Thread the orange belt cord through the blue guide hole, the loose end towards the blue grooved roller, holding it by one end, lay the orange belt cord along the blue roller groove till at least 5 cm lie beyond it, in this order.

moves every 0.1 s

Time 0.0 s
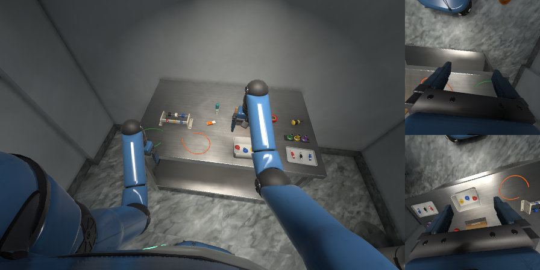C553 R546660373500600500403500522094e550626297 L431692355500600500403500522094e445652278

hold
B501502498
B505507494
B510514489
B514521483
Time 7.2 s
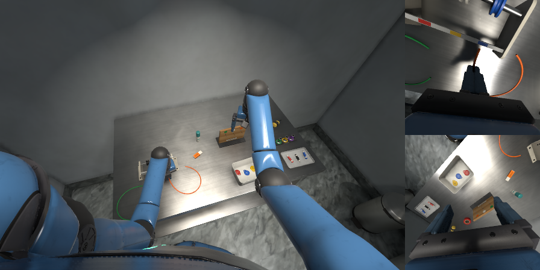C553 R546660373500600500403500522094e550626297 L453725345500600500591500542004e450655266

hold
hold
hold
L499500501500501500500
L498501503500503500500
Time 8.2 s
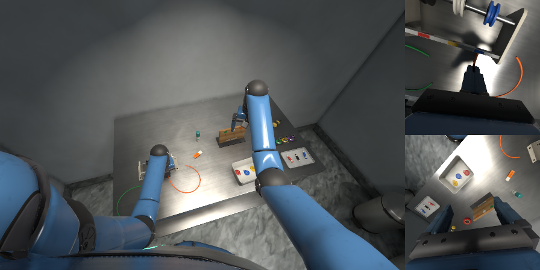C553 R546660373500600500403500522094e550626297 L451726349500600500593500537004e449655270

L496501512500504500500
L495500514500505500500
L495500512500505500500
L496500508500504500500
L498500504
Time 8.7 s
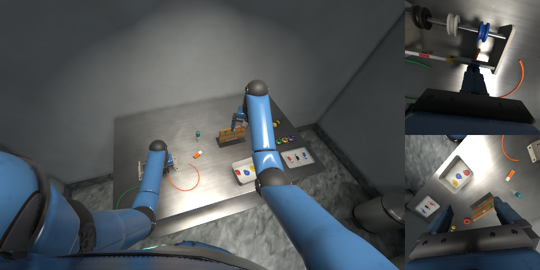C553 R546660373500600500403500522094e550626297 L449726355500600500596500529004e449653276

hold
hold
L500500500
hold
L500500500500501500522
L500499500
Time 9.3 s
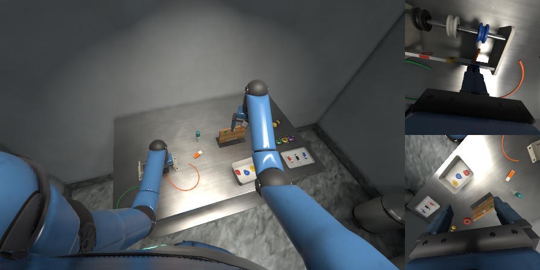C553 R546660373500600500403500522094e550626297 L449726355500600500596500529004e449653277

hold
hold
hold
hold
L500494500
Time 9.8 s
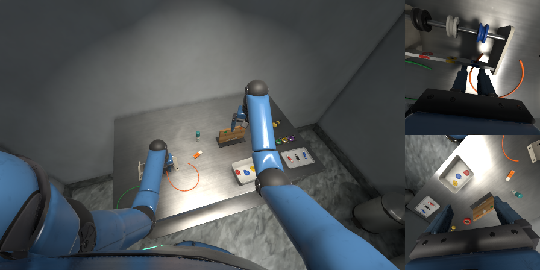C553 R546660373500600500403500522094e550626297 L449726355500600500596500529026e449653277

L500488500
L500487501
L499488506
L498491517
L498496525
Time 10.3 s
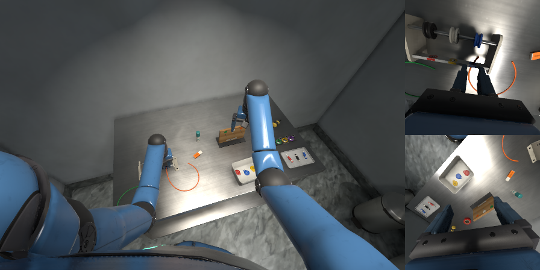C553 R546660373500600500403500522094e550626297 L448720359500600500596500529026e449652280

L498503522
L498507513
L498510505
L498511500
L498509499
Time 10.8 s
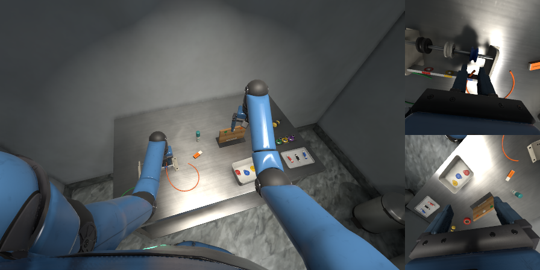C553 R546660373500600500403500522094e550626297 L447725365500600500596500529026e448650287

L497506499
L498503500
L499501500
hold
L500500499500500501474
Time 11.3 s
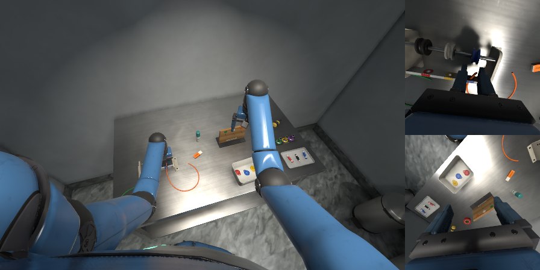C553 R546660373500600500403500522094e550626297 L447726365500600500596500529026e448650287

hold
hold
hold
hold
hold
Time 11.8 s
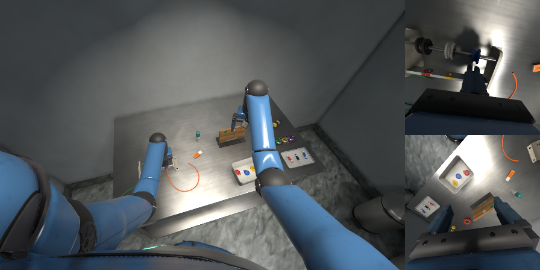C553 R546660373500600500403500522094e550626297 L447726365499600500596501529003e448650287

hold
hold
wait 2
L499494502501500499500
L499489503502500499500
L498486506504500500500
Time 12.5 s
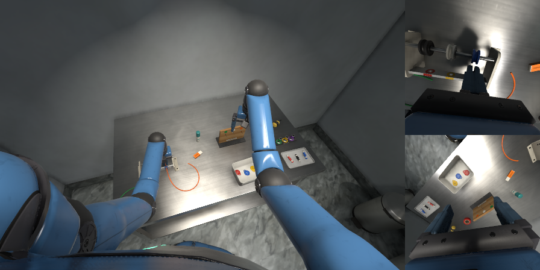C553 R546660372500600500403500522094e550626296 L446724366500600502596500529003e448650286

L498485508504500501500
L497487511503500501500
L495491516502501501500
L493496521
L492499525
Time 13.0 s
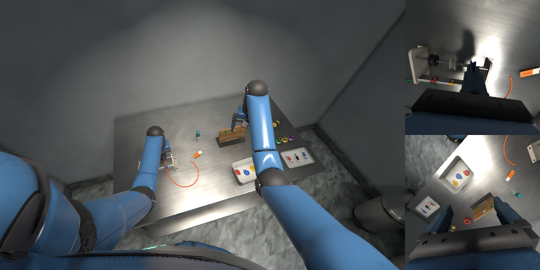C553 R546660373500600500403500522094e550627297 L444719374498600507596500528003e447648292

L493504525
L494508522501500500500
L497510518503501501500
L500511517504501501500
L504511519504502501500
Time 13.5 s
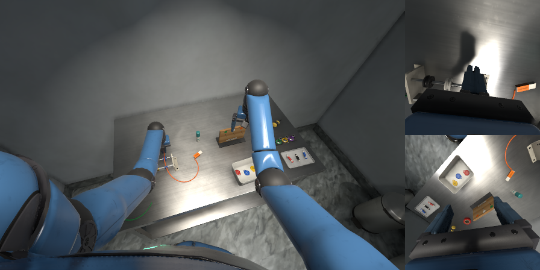C553 R546660373500600500403500522094e550627297 L442724387498599510596500527003e447641304

L506509522505502501500
L507507520505502501500
L506505516505502501500
L503502509
L501500503
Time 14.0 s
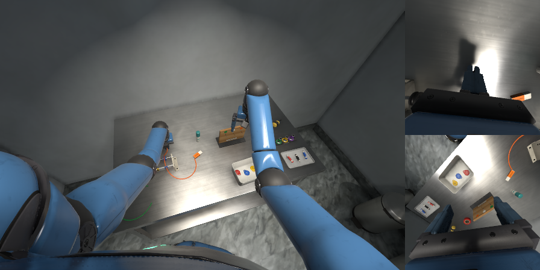C553 R546660372500600500403500522094e550626297 L444727395496598517597500523003e448634313

hold
hold
hold
L500500500500500500540
L500500500500500500540
L500499500500500500540
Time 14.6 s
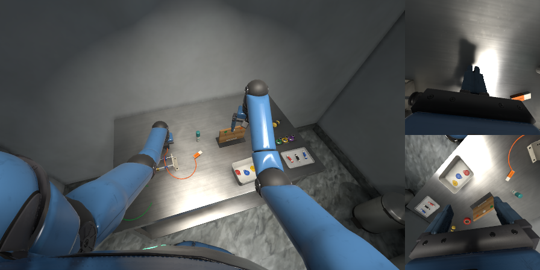C553 R546660373500600500403500522094e550626297 L444727395496598517597499523003e448634313

L500499499500500500540
L500500499500500500538
hold
hold
hold
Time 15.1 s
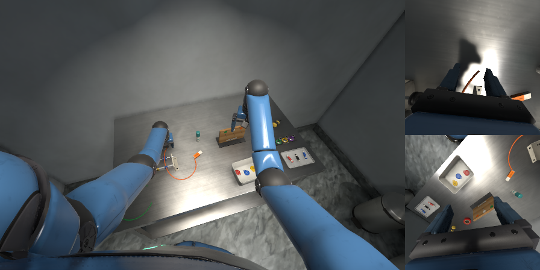C553 R546660373500600500403500522094e550626297 L444727395496598517597499523056e448634313

L500498500500500500524
L500491499500499500500
L500481497
L501471496497499500500
L501465495494499499500
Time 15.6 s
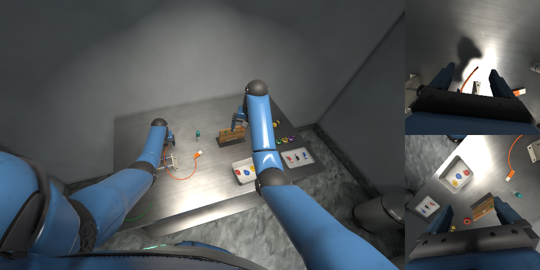C553 R546660373500600500403500522094e550626297 L445720394496599515597500525080e448638309

L498463494494499499500
L495464492493499499500
L495471492493499498500
L495479495495499498500
L497488497497500499500
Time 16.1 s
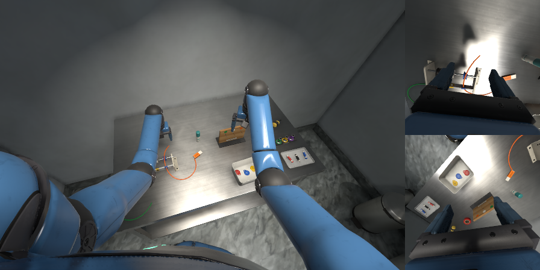C553 R546660373500600500403500522094e550626297 L443703391499600505596500526080e447638308

L499494499
hold
hold
hold
hold
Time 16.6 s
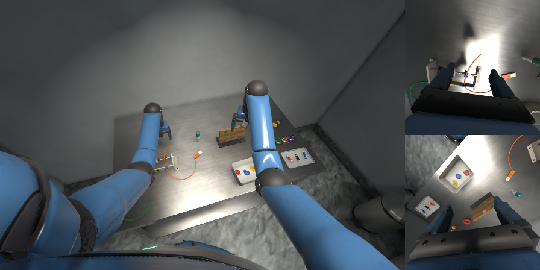C553 R546660373500600500403500522094e550626297 L442702390499600504597500526080e446638309

hold
hold
hold
hold
hold
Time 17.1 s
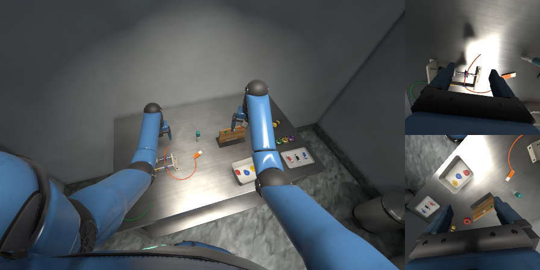C553 R546660373500600500403500522094e550626297 L442702390499600504597500526080e446638309

done
